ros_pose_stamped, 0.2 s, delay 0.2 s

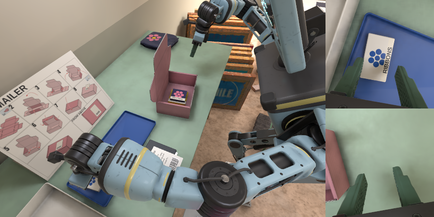R 499 -258 141, 21 1 -98, 1 -100 -1, 40. L 721 457 69, 31 0 -95, -2 -100 0, 49. Base. Camera 423 593 641, 19 -63 -75, -96 -27 -2
right_pose: {position: {x: 0.4994, y: -0.2577, z: 0.1405}, orientation: {x: -0.994, y: -0.006, z: -0.105, w: 0.003}}
right_gripper: {position: 0.0404}
left_pose: {position: {x: 0.7208, y: 0.4570, z: 0.0691}, orientation: {x: 0.987, y: -0.009, z: 0.158, w: 0.001}}
left_gripper: {position: 0.0489}
base: {forward: 0.0000, left: 0.0000, turn_left: 0.000}

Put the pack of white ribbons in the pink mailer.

right_pose: {position: {x: 0.4993, y: -0.2575, z: 0.1405}, orientation: {x: -0.994, y: -0.006, z: -0.105, w: 0.003}}
left_pose: {position: {x: 0.7172, y: 0.4575, z: 0.0749}, orientation: {x: 0.988, y: -0.009, z: 0.157, w: 0.000}}
left_gripper: {position: 0.0665}
base: {forward: -0.0001, left: 0.0001, turn_left: 0.000}
